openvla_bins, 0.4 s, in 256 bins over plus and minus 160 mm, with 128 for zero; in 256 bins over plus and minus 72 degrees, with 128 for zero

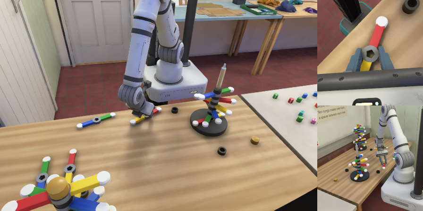R -56 37 925, 20 36 91, 90 31 -32, 35. Base. Camera 1522, 5 -78 -63

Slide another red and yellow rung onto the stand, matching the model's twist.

156 85 89 128 122 124 69 128 128 128
